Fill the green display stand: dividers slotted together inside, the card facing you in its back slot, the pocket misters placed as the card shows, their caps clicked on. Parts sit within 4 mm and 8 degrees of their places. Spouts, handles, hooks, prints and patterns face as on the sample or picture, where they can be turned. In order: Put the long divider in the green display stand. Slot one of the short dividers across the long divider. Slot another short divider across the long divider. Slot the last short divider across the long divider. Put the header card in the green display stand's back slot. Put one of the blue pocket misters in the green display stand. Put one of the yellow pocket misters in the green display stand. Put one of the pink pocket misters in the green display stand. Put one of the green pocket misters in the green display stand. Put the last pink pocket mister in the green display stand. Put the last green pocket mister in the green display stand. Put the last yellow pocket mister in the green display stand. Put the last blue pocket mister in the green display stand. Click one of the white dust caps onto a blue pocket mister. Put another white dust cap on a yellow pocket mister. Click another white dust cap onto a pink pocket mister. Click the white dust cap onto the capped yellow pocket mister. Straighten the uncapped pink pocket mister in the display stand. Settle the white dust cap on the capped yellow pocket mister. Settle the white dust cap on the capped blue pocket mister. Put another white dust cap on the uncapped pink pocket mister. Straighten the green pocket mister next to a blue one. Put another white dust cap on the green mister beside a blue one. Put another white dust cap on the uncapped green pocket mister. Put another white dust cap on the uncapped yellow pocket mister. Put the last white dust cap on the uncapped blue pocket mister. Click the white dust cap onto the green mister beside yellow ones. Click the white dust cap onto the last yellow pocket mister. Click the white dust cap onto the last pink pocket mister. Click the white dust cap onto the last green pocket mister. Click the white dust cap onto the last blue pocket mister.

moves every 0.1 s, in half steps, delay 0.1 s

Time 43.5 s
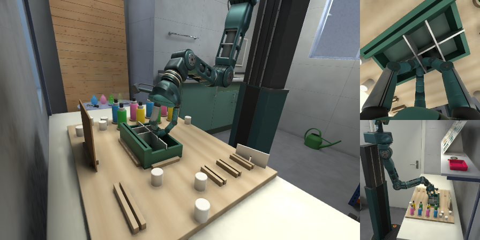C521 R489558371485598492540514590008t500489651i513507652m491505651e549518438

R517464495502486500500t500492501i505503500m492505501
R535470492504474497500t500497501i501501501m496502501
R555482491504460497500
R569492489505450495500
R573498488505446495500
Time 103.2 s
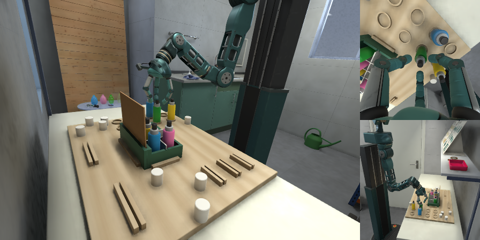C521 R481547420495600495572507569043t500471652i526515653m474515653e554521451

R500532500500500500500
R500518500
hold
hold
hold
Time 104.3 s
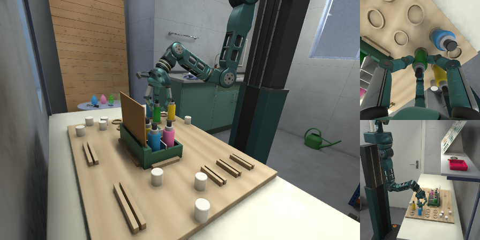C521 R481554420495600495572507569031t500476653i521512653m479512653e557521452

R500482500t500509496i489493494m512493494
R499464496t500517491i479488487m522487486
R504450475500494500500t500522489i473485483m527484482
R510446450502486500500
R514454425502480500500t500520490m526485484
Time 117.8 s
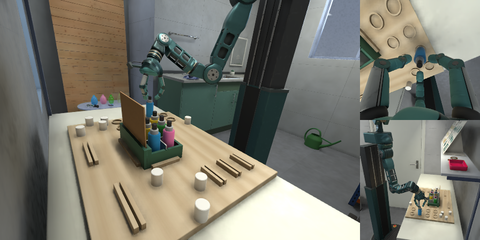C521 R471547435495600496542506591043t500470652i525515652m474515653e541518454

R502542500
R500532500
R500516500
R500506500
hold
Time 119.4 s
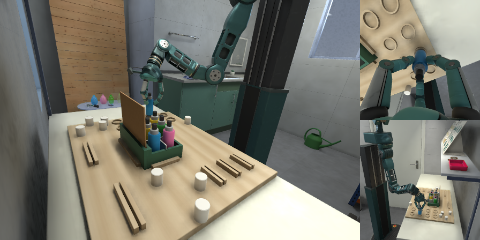C521 R471550434494600496542506591029t500477652i520511652m480512653e543519454

R509458432500498500500t500518491i478487487m524486486
R512468413t500514494i483490491m519489490
R513476405500496500500
R515482402500496498500
R515484404
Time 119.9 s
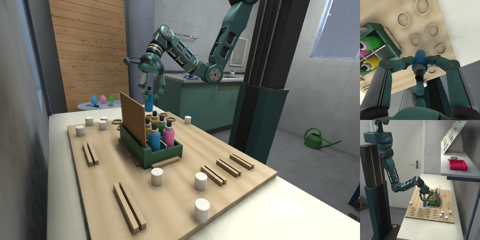C521 R474541413495600497540505592028t500478652i519511652m480511652e539517448

R513484407500498500500
R513488407500496500500
R512494413
R509504440
R505516469
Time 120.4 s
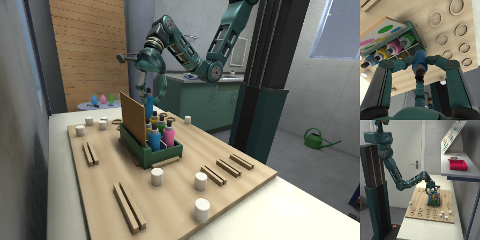C521 R478538387496600497538504592028t500478652i519511652m480511652e535514436

R502512488
hold
hold
hold
R500512500498498500500
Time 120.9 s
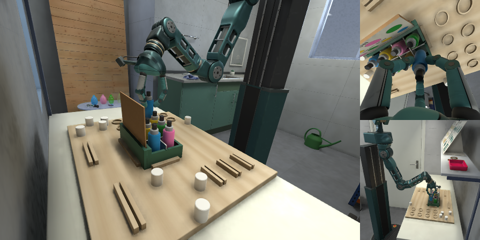C521 R478540385495600497538505592028t500478652i519511652m480511652e536514436

R500526502498498498500
R500536502
R500542502
R500542500
R500536500
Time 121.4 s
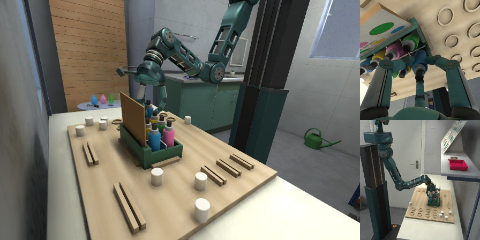C521 R478549386496600496537505593028t500478652i519511652m480511652e538516438

R500526500
R500516500
R500508500
hold
hold
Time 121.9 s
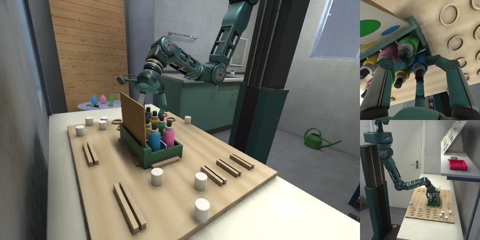C521 R478554386496600496537505593028t500478652i519511652m480511652e540516439

Rt500507497i491495496m510494495
R500502500t500501500i499500500m501500500
Rt500499500i501500500m499500500
Rt500498500i501501500m499501500
Rt500498500i502501500m499501500
R500498500t500498500i502501500m498501500
R500482500t500495500i505503500m496503500
R500460498i504502500
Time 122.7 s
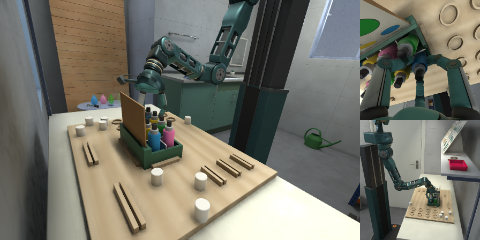C521 R478553386496600496537505593035t500474653i522513652m477513653e540516439

R503436495500498500500
R507418491502496500500
R514424475502494500500
R526444459502492498500
R541474441502492498500
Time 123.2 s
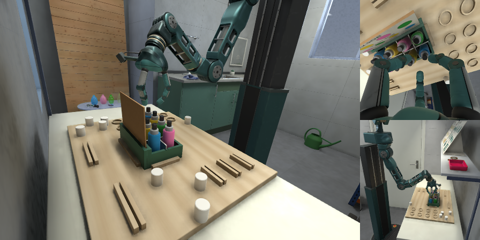C521 R481535382496600496534505594043t500470652i525515652m474515653e535514434

R549498427502492500500
R554512420502490500500
R556514418502490498500
R556512418500490498500
R556512418500488498500
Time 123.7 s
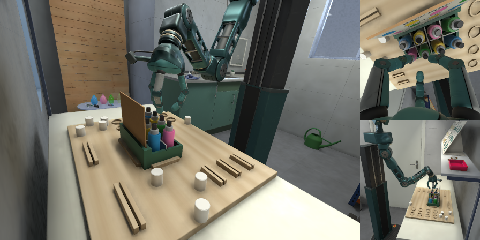C521 R495536361498600498526502597043t500470652i525515652m474515653e537511424

R556512418500488500500
R556514418502490500500
R556512418502490498500
R554514418500490498500
R549524427500490500500
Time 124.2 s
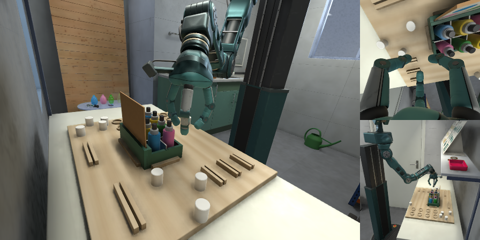C521 R510539338499600500515500599043t500470653i525515652m474515653e541506412

R541538441500492500500
R528562459500492498500
R516578475498494498500
R506570489498496498500
R502550498498496500500
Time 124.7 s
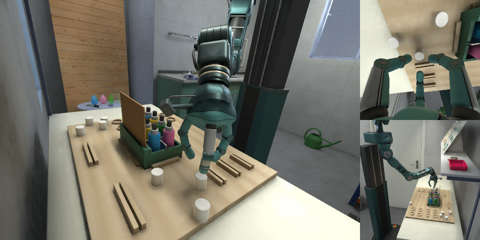C521 R519556326500600501508499600043t500470653i525515652m474515653e544502404

R498526502
R500508502
hold
hold
R500508502t500502500i498499500m503498499
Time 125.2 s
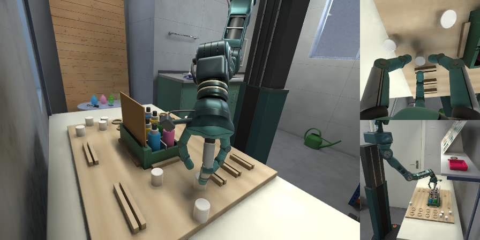C521 R519559326500600500507500600043t500470653i525515652m474515653e544503405

R498516502t500509497i490494496m512493495
R498518500t500503499i498499499m503498499
R500514500t500509497i489494496m511493496
R500510500t500497502i504502503m495503503
R500504500m495503502
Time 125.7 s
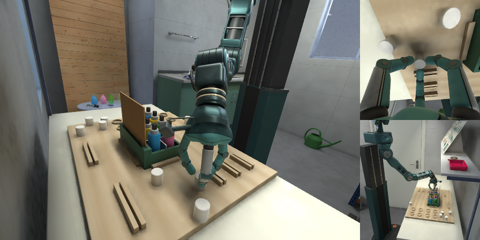C521 R519563326500600500507500600025t500478650i518510650m483510650e544503405

Rt500494502i507504503m493504503
Rt500498501i503502501
Rt500503500i497498500m502499500
Rt500506500i495497500m505497500
R500502500t500506500
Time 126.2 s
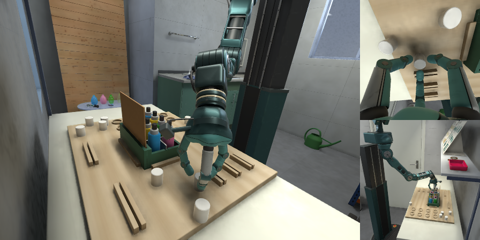C521 R518563326500600500507500600035t500474653i522513653m477513653e544503405

Rt500505500i495497500m505497500
Rt500506500i495497500m505497500
Rt500503500i497499500m505497500
R500498500t500509496i489494494m511494494
R500484502t500523486i470483479m529483479
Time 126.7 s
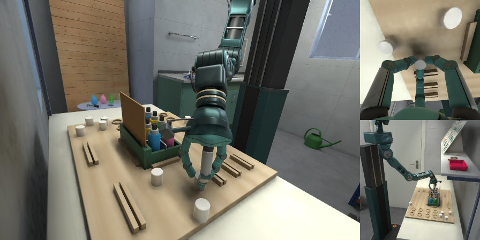C521 R518563326500600500507500600025t500480654i518511654m482510654e544503405

R498464502t500536475i458476461m541476461
R489442508t500538472i456474456m543475457
R479428518
R464428530m541476459
R451434538
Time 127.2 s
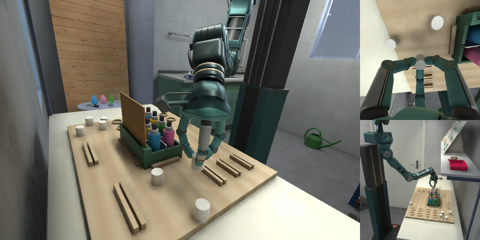C521 R515550328500600499507501600020t500482652i517510652m485509651e543503406

R442442544
R437450549
R434458553
R434462553m539478462
R437472551i454473455m535480469
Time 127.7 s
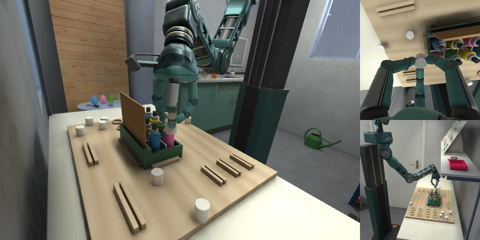C521 R499536342500600499507501600000t500489648i510506649m501499640e535503410

R444486545t500526480i469482467m513493492
R462504530t500526481i470483470m495503515
R482516513t500492507i507504508m471517533
R495514505t500494506m475514528
R500506500t500500504i505503506
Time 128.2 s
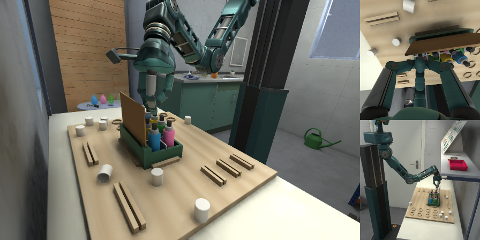C521 R488535350500600500507500600006t500488651i508505651m511494640e529503414

Rt500507501i498499501
R500500500i493496499
Ri492495498
Rt500511496i493496496m494504504
Ri493496495
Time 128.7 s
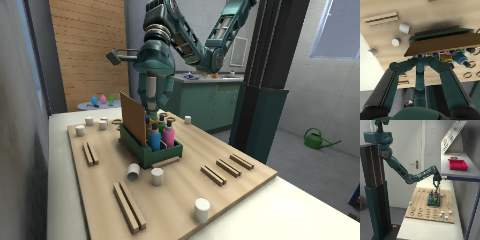C521 R488535350500600500507500600004t500488656i511507655m505497647e529503414

Rt500511495
Rt500511495i492495495m495503503
hold
R500488500t500509495i494496496m492504504
R500466500503500504500t500497497i502501498m482510506
